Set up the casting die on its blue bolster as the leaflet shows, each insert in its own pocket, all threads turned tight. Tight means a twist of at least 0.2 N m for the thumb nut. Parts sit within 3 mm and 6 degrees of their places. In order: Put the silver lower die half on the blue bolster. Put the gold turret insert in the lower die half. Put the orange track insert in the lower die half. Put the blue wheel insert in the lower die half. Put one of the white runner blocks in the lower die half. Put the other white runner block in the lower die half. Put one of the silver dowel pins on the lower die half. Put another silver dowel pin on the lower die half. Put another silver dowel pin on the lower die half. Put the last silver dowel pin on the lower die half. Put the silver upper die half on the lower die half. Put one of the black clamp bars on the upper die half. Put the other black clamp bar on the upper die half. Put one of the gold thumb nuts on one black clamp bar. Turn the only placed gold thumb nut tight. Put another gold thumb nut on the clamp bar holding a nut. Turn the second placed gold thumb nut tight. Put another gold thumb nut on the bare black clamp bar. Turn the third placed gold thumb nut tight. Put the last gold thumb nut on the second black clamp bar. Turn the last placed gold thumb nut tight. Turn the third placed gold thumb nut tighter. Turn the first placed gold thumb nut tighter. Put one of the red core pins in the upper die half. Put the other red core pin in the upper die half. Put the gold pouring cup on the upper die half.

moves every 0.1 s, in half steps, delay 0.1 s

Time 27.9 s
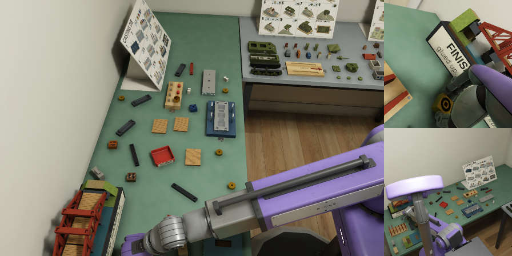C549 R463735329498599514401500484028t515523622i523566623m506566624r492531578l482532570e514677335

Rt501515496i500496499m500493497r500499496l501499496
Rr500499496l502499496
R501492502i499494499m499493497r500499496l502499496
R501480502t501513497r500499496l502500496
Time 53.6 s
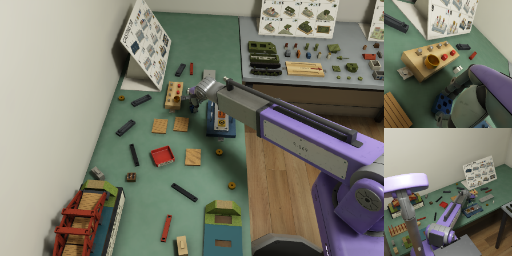C549 R505735493497600499478500598026t515523622i524563623m506565623r492531575l483531566e531678448

R505466504501494502500r500499496l501500496
R513454510501486502500r500499496l501499496
R528450521500468500500r500499496l500499496
R547456533499446498500
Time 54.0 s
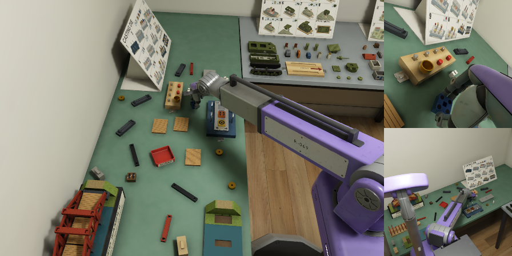C549 R507728495497600499472500596026t515523622i524563623m506565622r492530571l484531561e533673449

R563466535499426498500r500499496l500500497
R575478527498414501500r500499496
R578488512500408503500
R577494493500406503500r500500496l500501499
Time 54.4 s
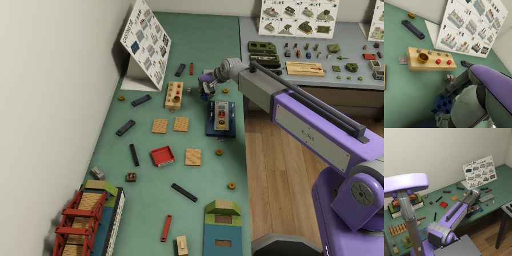C549 R519723500499600497430501571026t515523622i524563623m506565622r492528567l483530558e550667461

R570498473500412503500
R561502462498422501500
R547508460500438500500
R533512468499458498500
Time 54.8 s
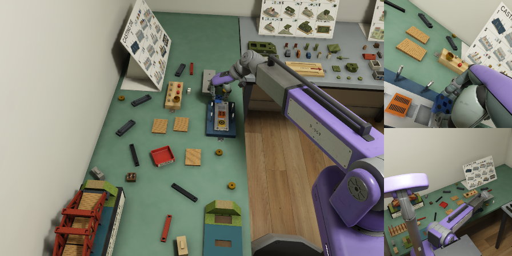C549 R532723496500600498403500523026t515523622i524563623m506565622r492529565l483531556e567667470

R519514476497474500500
R510512487
hold
R500502497
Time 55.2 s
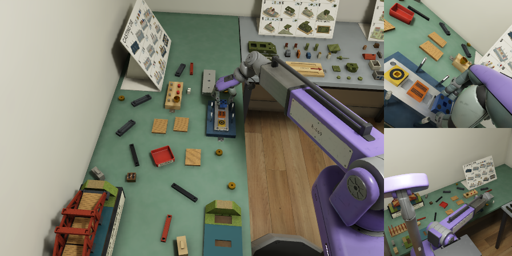C549 R536725492500600497400500507026t515523622i524563623m506565622r492529565l483531556e571669471

hold
hold
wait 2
R494500499500510500500
R492502499501518502500
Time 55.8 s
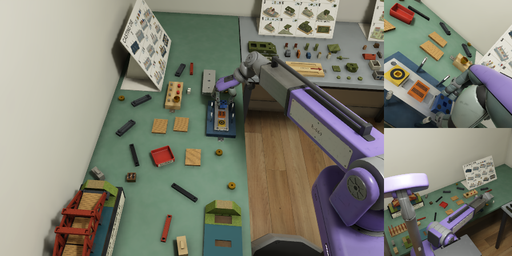C549 R536725492500600497400500508026t515523622i524563623m506565622r492529565l483531556e571670472

R493502498503514500500
R499504498502506499500
R500504500
R500504500
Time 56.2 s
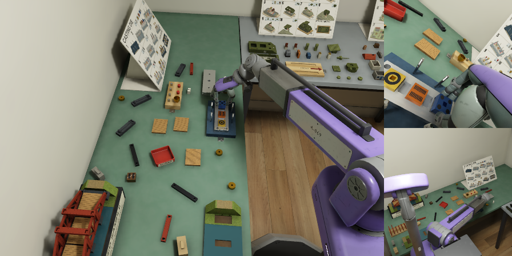C549 R535726492500600497401500516026t515523622i524563623m506565622r492529565l483531556e570670469

R499504498
R500506497
R500508497
R502508499
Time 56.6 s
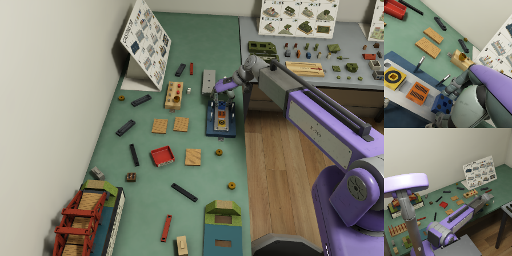C549 R535728492500600497401500516026t515523622i524563623m506565622r492529565l483531556e570671469

R500504500
hold
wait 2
Rt501510498i499494499m500496499
Rt500503500i500498500m500499500
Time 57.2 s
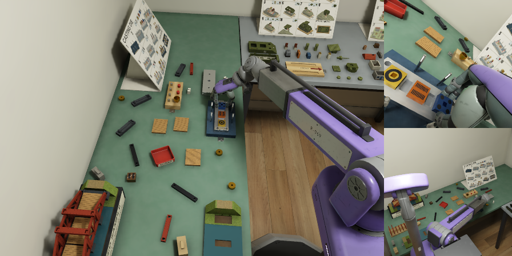C549 R535729492500600497401500516026t515523622i524563623m506565622r492529565l483531556e570672469

Rt500499500i500501500m500501500r500500499
Rr500500499
Rt500499500i500501500m500501500r499500500
Rt500499500i500501500m500501500r499500500
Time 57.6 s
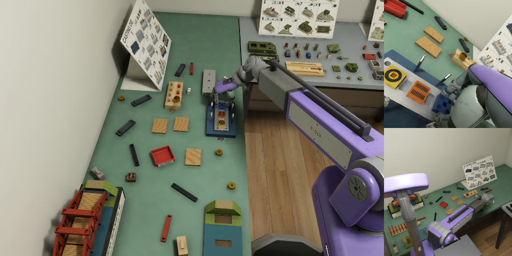C549 R535729492500600497401500516028t515522622i524564623m506566623r492529565l483531556e570672469

Rt500497500i500504500m500504500r500500499
Rt500493500i500509500m500510500r500500503l500499504
Rt500491500i500511500m500514500r500501507l499500505
Rt501491500i500509500m500513500r500501505l500500506
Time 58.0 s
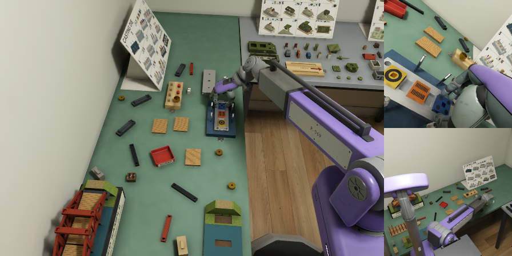C549 R535729492500600497401500516034t515520622i524568623m506570622r492528565l483531557e570672469

Rt501496500m500507500r500501503l500501509
Rt500502500m500499500r500502507l500501509
Rt500505500
Rm500497500r499501503
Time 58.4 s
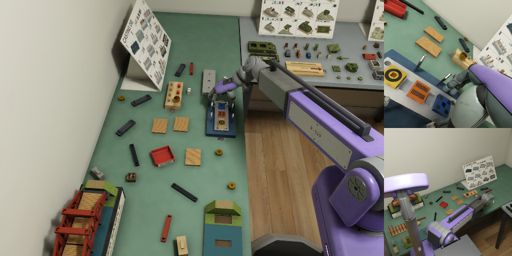C549 R535729492500600497401500516051t515513622i524577623m507581623r492530573l482531566e570673469

Rt500503500r499501501l500501502
hold
R499496498r500500501
R499480498
R500460497
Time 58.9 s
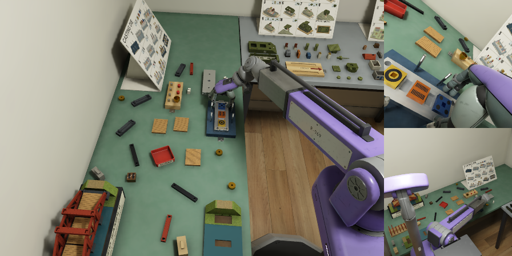C549 R535729492500600497401500516046t515517622i524577623m506578623r491532578l482532570e570672469

R502446499
R502444499
R500462500
R499482498
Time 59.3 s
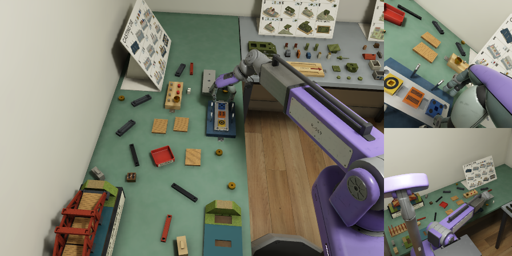C549 R535720492500600498401500516045t515517622i524577623m506578623r491531579l482532570e570665469

hold
hold
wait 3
Rt500497501i499504500m499496499
Rt500489501i497513499m499482493
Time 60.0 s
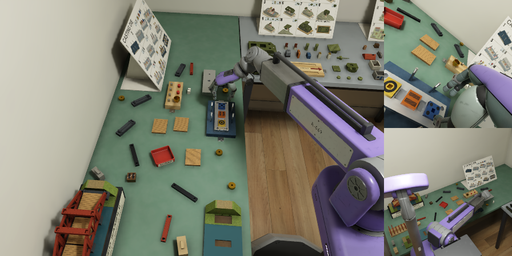C549 R535718492500600497401500516045t515517622i524577623m506578623r491531579l482532570e570663469

Rt500480501i494521497m499472483
Rt500478499i493521495m500465469
Rt500483499i494514496m500475473
Ri498507498m500488483
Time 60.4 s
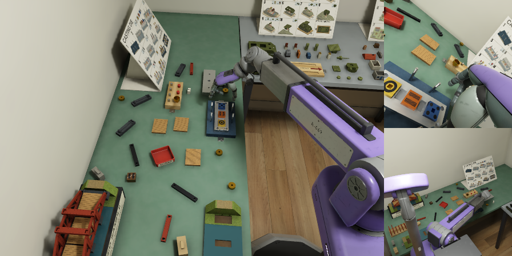C549 R535718492500600497401500516058t515500623i519596621m505550606r491531579l482532570e570663469

Ri499503499m501496492
Ri500501500
R498498501498504501500t500501500i499498501
R490500510497516502500t500505500i499495502
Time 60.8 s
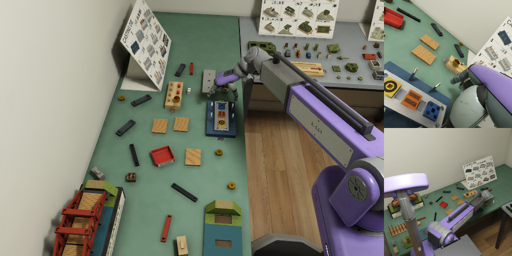C549 R535718492500600497401500516065t515490622i516604618m506537588r491531579l482532570e570663469

R477504522492532503500t500508499i499492502
R459506535488554504500t500510499i500491502
R446508548483572507500t500510499i500490502
R434512559481590511500t500511500i500494501
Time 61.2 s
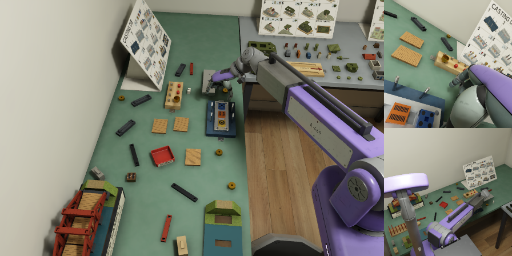C549 R529719497496600491409500541051t515500622i515594621m506537587r491531579l482532570e567664470

R428514568482602516500t500511500i500496501
R424516569485608521500t500510500i500495501
R424518566491608524500t500507500i500492501
R428520561495602524500t500505500i500489501
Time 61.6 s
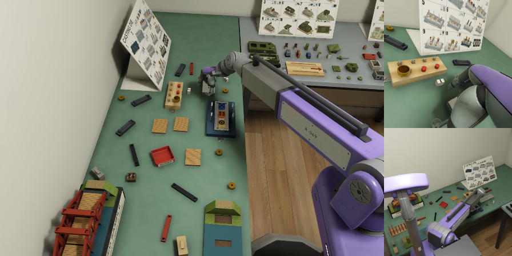C549 R515722510477597487455501589035t515512622i515588622m506537587r491531579l482532570e554668471

R435524553499592523500t500504500i500490500
R448530541501570519500t500504500i500493500
R463532527504548512500t500504500i500495500
R481522514504526505500i500499500
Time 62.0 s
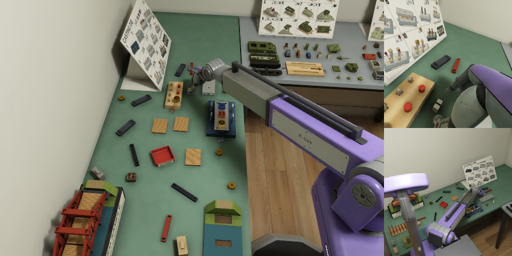C549 R502727520461592502508501600024t515518622i515577623m506537587r491531579l482532570e537675470

R492510503502512503500t500499500i500495500m500499499r500500498l501500500
Rt500496500i499500500m500500499r500500499l500500501
Rt500499500i500498500
R502498499t500504500l500500501
